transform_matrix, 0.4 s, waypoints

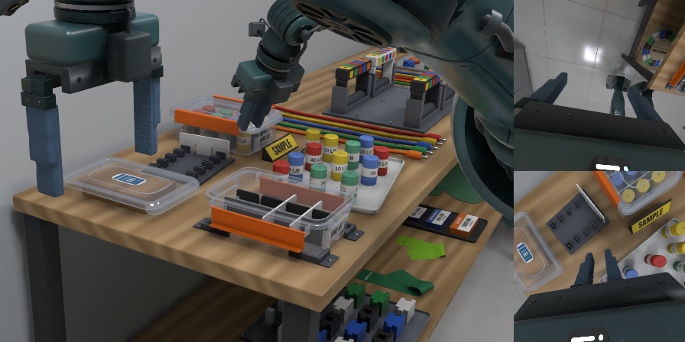R 578 -186 861, 42 -17 -89, -34 -94 1, 21. L 397 380 1000, 0 0 -100, 0 -100 0, 110. Base. Camera 3 802 1213, 46 -81 -36, -86 -50 4
right matrix: 0.841 -0.344 0.418 0.578 -0.303 -0.939 -0.165 -0.186 0.449 0.013 -0.893 0.861; gripper: 0.021
left matrix: 1.000 0.001 0.000 0.397 0.001 -1.000 0.000 0.380 0.000 0.000 -1.000 1.000; gripper: 0.110
base: 0.000 0.000 0.000

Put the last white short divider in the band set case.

right matrix: 0.894 0.120 0.432 0.629 0.105 -0.993 0.059 -0.242 0.436 -0.007 -0.900 0.865
